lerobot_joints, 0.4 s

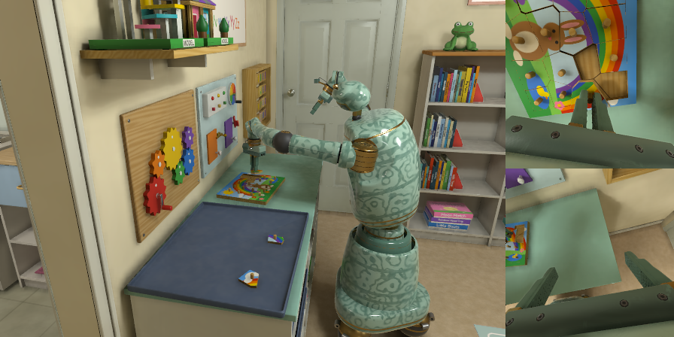R joints 100 96 -23 131 157 -131 88, 391 -397 297, 56 0 -83, 0 -100 0, 110. L joints 116 -2 -95 54 133 -110 153, 637 -19 69, 0 3 -100, 88 -48 -1, 9. Torso joints 130. Base. Camera 214 1615 686, 24 -91 -34, -97 -25 -1
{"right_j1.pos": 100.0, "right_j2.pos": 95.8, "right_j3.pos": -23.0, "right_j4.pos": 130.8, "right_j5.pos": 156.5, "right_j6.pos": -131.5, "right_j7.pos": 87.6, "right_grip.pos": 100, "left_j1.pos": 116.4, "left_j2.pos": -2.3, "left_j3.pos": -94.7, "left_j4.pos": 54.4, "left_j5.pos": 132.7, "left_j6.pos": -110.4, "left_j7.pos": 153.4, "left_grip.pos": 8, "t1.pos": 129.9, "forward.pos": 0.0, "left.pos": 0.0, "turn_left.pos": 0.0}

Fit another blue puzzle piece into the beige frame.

{"right_j1.pos": 100.1, "right_j2.pos": 95.9, "right_j3.pos": -23.1, "right_j4.pos": 130.7, "right_j5.pos": 156.4, "right_j6.pos": -131.2, "right_j7.pos": 87.3, "right_grip.pos": 100, "left_j1.pos": 114.6, "left_j2.pos": -4.5, "left_j3.pos": -95.9, "left_j4.pos": 51.1, "left_j5.pos": 130.5, "left_j6.pos": -107.3, "left_j7.pos": 157.1, "left_grip.pos": 0, "t1.pos": 129.8, "forward.pos": 0.0, "left.pos": 0.1, "turn_left.pos": 0.0}
